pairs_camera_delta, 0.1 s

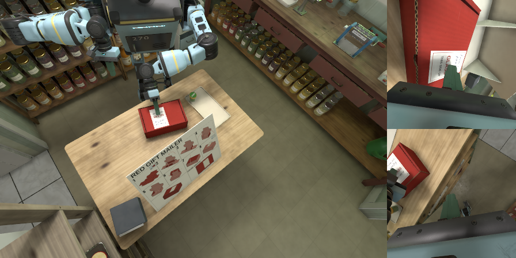R -395 -274 905, -2 68 74, -100 -8 4, 0. L -183 -85 946, 16 90 40, 30 34 -89, 0. Base. Camera 950, 10 -40 -91

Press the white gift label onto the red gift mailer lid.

R: position x=+0 y=+0 z=+0 rotation rx=-0.1 ry=+0.1 rz=+0.0 | L: position x=-6 y=-13 z=+10 rotation rx=+0.0 ry=+0.0 rz=-0.1 | base forward=+0 left=+0 turn_left=+0.0
